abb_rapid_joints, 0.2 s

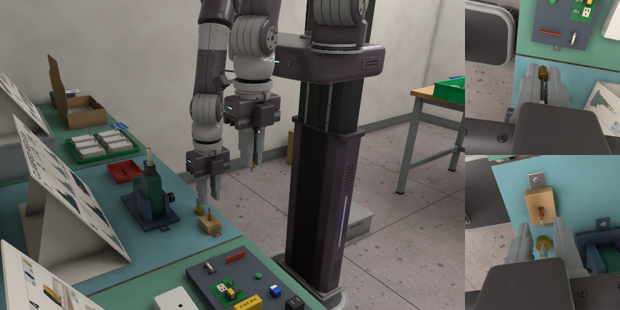R joints -45 72 19 65 -1 25 -44, 382 128 99, 0 -2 -100, 100 0 0, 26. L joints 19 26 32 104 1 18 70, 382 301 267, 0 -1 -100, 100 0 0, 11. Torso joints 870. Base. Camera 757 818 553, -50 -77 -40, -84 54 0
T_ROB_R: MoveAbsJ [-44.8,71.9,18.7,65.1,-1.1,25.0,-44.1], vmax, fine, tool0;
T_ROB_R: g_MoveTo 25.8;
T_ROB_L: MoveAbsJ [19.2,26.3,32.3,103.8,1.1,17.6,69.7], vmax, fine, tool0;
T_ROB_L: g_MoveTo 10.5;
Set_torso [870.0];
Set_base [0.0,0.0,0.0];

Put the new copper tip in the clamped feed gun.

T_ROB_R: MoveAbsJ [-45.2,76.5,18.0,61.2,-0.4,24.5,-44.4], vmax, fine, tool0;
T_ROB_L: MoveAbsJ [19.1,26.3,32.3,103.8,1.1,17.6,69.7], vmax, fine, tool0;
T_ROB_L: g_MoveTo 0.0;
Set_base [0.0,0.1,0.0];
